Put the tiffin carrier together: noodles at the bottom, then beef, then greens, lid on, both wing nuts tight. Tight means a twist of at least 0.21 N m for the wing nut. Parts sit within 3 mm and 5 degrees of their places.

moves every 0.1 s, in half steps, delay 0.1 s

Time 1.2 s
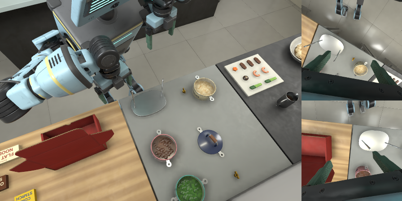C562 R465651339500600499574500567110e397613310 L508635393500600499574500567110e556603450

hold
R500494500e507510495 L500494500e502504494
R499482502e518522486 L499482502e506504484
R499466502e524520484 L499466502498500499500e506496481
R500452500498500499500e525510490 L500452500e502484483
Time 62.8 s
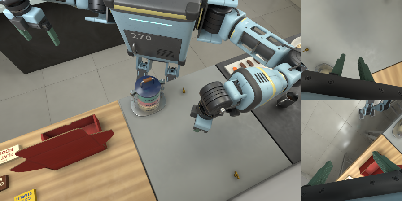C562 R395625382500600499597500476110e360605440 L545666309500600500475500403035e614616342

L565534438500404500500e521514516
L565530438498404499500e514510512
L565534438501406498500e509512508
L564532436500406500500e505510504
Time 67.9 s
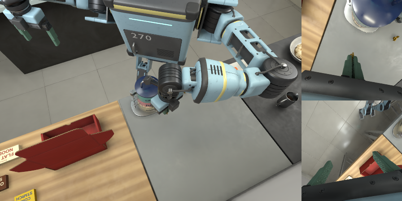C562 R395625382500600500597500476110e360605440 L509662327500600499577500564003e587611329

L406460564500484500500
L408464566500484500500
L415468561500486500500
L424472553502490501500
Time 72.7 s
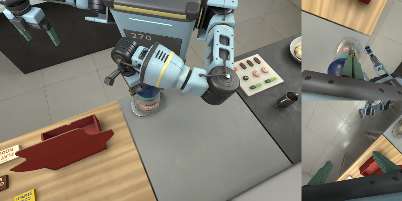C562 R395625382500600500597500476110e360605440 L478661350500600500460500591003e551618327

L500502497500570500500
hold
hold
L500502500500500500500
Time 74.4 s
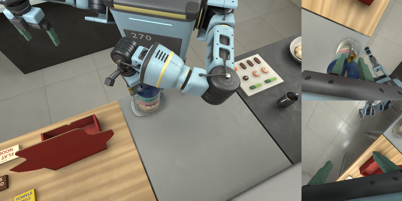C562 R395625382500600500597500476110e360605440 L477661350500600500438500578035e551618327

L500502500500384500500
L500500500500382500500e502490501
L500500500501382498500
L500498500500384500500
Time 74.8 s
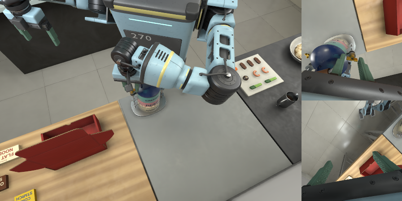C562 R395625382500600500597500476110e360605440 L477661350500600500400500502035e551617327

L500502500500384500500
L500500500500384500500e501490498
L500500500501384498500
L500500500501384498500
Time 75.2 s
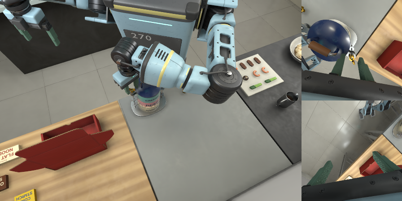C562 R395625382500600500597500476110e360606440 L477661350500600500434499425035e551615327

L500498500500384500500
L500500500500382500500
L500500500500384500500e502486501
L500500500500384500500
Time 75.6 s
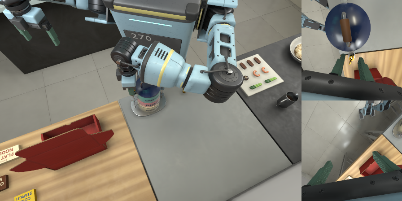C562 R395625382500600500597500476110e360606440 L477661350500600500516500401035e551614327

L500500500500384500500
L500502500501384498500
L500500500500384500500e502486501
L500500500500384500500
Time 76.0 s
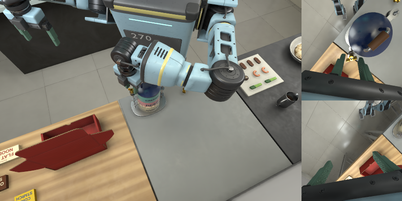C562 R395625382500600500597500476110e360606440 L477661350500600500586500448035e551612327

L500500500500384500500
L500500500500382500500
L500500500500384500500e502484501
L500500500500392500465
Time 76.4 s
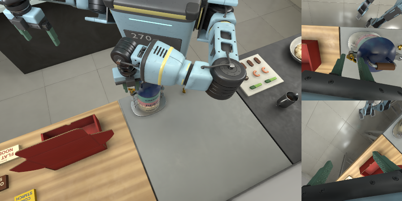C562 R395625382500600500597500476110e360606440 L477661350500600499595500532035e552609327

L500500500500432500500
L500500500500474500500
hold
hold
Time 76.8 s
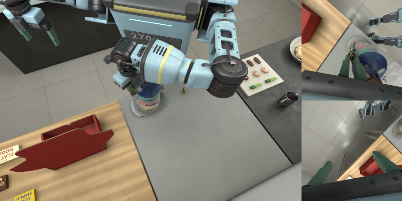C562 R395625382500600500597500476110e360606440 L477661350500600499566501575005e552607327

hold
L502500501500508500500
L502500501500548500500
L502500501500594500500
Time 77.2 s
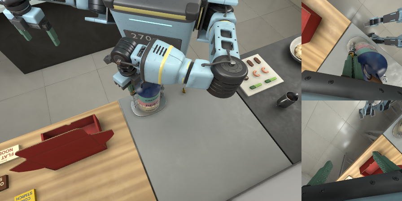C562 R395625382500600500597500476110e360606440 L477661350500600499567501574003e552607327

L502500501500614500500e501512498
L502500501500618500500
L502500501501618498500
L502500501501618498500e498508499
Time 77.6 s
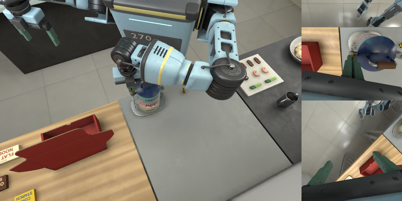C562 R395625382500600500597500476110e360605440 L477661350499600499600501506003e552610327

L502500501500618500500
L503500500500618500500
L503500500500618500500
L503500500500618500500e500506500
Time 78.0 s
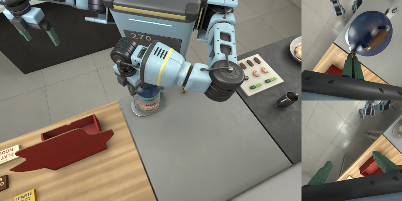C562 R395625382500600500597500476110e360606440 L477661350500600500569500428003e551613327

L503500500500618500500
L503500500500618500500
L503500500500618500500
L503500500500618500500e500504500
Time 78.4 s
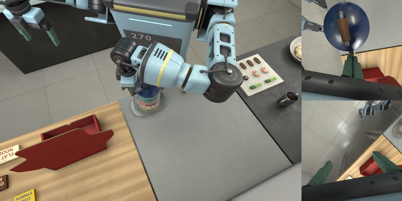C562 R395625382500600500597500476110e360605440 L477661350500600500489500401003e551615327

L503500500500618500500
L504500498500618500500
L503500497500616500500
L503500497500618500500e503504500
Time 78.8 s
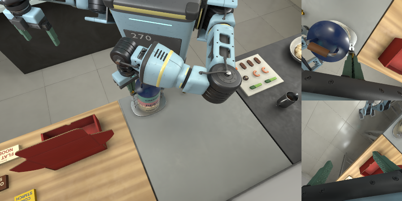C562 R395625382500600500597500476110e360605440 L477661350500600500416500445003e551616327

L501500498500618500500
L501500498500618500500
L501500498500618500500
L501500498500618500500e501502498
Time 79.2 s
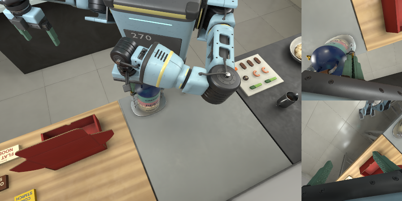C562 R395625382500600500597500476110e360605440 L477661350500600500404500529003e551617327

L501500498500616500500
L501500498500616500500
L501500498500618500500
L501500498500608500500e503500500
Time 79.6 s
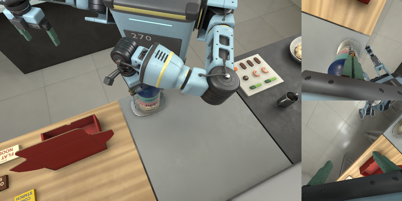C562 R395625382500600500597500476110e360606440 L477661350500600499461501592003e551619327

L501500498500568500500
hold
L500500500500504500500
hold
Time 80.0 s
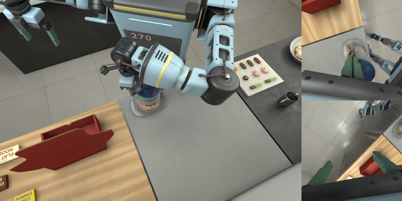C562 R395625382500600500597500476110e360605440 L477661350500600499513501599003e551619327

L500500500500500500532
hold
hold
hold
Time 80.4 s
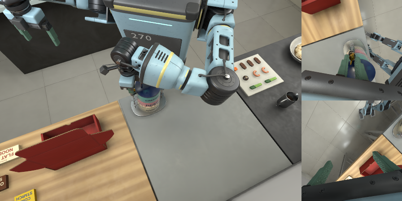C562 R395625382500600500597500476110e360605440 L477661350500600499513501599024e550619327

L500500500500492500500
L500500500500452500500
L500500500500408500500
L500500500500388500500
